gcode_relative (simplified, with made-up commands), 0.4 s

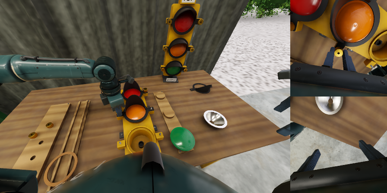R 321 -449 1022, 0 1 -100, 79 -61 -1, 110. L 377 140 951, -1 0 -100, -84 -53 1, 23. Base. Head 3 44. Camera 111 4 1307, 72 4 -69, 5 -100 0

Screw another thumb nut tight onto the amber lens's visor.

T2 G91 G1 X0.0 Y0.1 Z-0.3 A0.0 B0.1 C23.7 S38.1
